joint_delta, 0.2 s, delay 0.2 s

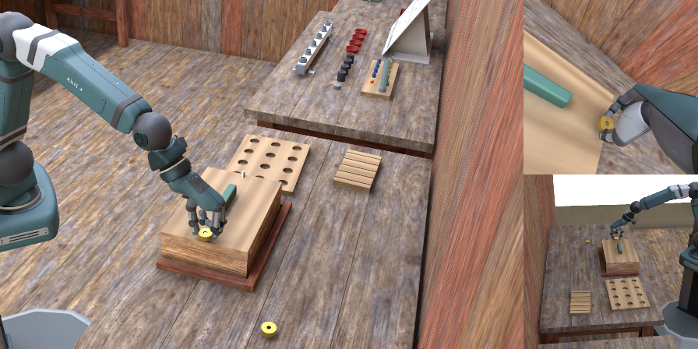R joints 54 10 106 27 0, 389 -432 103, 0 0 -100, 59 -81 0, 13, tips 11 27 125, 19 65 126, 6 45 69. Torso joints 469. Base. Camera 16 -1313 858, 41 73 -54, 89 -46 6

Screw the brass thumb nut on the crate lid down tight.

R501500500500500507t507495500i496506500m500500500 B500500500
